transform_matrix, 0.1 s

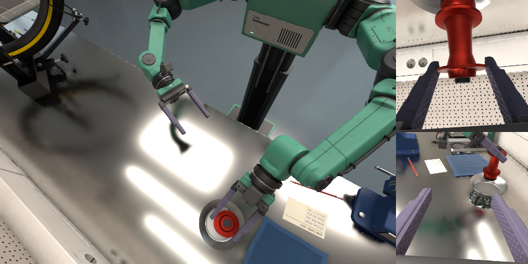R 546 -50 1108, 28 91 -29, 96 -29 -1, 80. L 727 171 1067, 81 -12 -57, 14 99 -1, 60. Camera 761 132 1574, -37 -29 -88, -57 82 -3
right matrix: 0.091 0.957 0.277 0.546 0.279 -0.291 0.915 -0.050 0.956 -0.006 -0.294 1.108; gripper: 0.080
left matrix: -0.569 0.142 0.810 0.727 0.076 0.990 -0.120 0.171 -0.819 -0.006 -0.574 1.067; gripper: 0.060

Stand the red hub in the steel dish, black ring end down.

left matrix: -0.569 0.142 0.810 0.726 0.076 0.990 -0.120 0.170 -0.819 -0.006 -0.574 1.063; gripper: 0.050
